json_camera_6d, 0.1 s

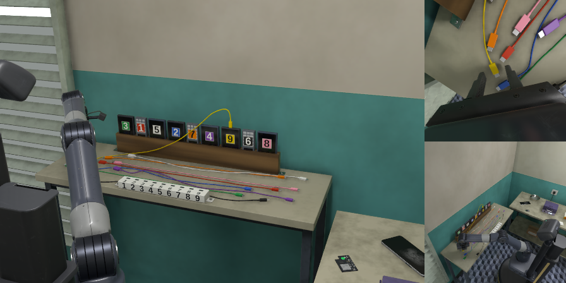R -465 46 1892, 14 86 50, 53 36 -77, 46. Base. Camera 1639, -2 -92 -38
{"arm": {"position": [-0.465, 0.046, 1.892], "rotation": [0.837, -0.373, 0.401, 0.529, 0.360, -0.768], "gripper": 0.046}, "base": [0.000, 0.000, 0.000]}

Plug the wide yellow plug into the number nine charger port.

{"arm": {"position": [-0.461, 0.040, 1.892], "rotation": [0.884, -0.236, 0.404, 0.467, 0.389, -0.794], "gripper": 0.046}, "base": [0.000, 0.000, 0.000]}
